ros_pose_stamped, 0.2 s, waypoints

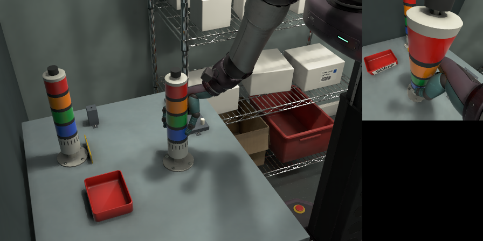R 494 -82 123, 39 27 -88, 57 -82 0, 48, tips 14 16 124, 24 79 125, 5 79 125, -10 40 60, -21 40 54. Base. Camera 803 772 833, -28 -75 -60, -93 36 -2
pose: {position: {x: 0.4935, y: -0.0822, z: 0.1228}, orientation: {x: -0.926, y: -0.290, z: -0.232, w: 0.073}}
gripper: {position: 0.0477}
thumb: {thumb_x: 0.0143, thumb_y: 0.0163, thumb_z: 0.1243}
index: {index_x: 0.0245, index_y: 0.0791, index_z: 0.1252}
middle: {middle_x: 0.0053, middle_y: 0.0789, middle_z: 0.1246}
ring: {ring_x: -0.0099, ring_y: 0.0399, ring_z: 0.0599}
little: {little_x: -0.0212, little_y: 0.0398, little_z: 0.0541}
base: {forward: 0.0000, left: 0.0000, turn_left: 0.000}

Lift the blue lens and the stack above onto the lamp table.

pose: {position: {x: 0.4938, y: -0.0823, z: 0.1420}, orientation: {x: -0.925, y: -0.294, z: -0.229, w: 0.076}}
gripper: {position: 0.0331}
thumb: {thumb_x: 0.0163, thumb_y: 0.0340, thumb_z: 0.1214}
index: {index_x: 0.0229, index_y: 0.0685, index_z: 0.1243}
middle: {middle_x: 0.0060, middle_y: 0.0703, middle_z: 0.1231}
ring: {ring_x: -0.0098, ring_y: 0.0415, ring_z: 0.0564}
little: {little_x: -0.0212, little_y: 0.0408, little_z: 0.0521}
base: {forward: 0.0005, left: 0.0004, turn_left: 0.000}
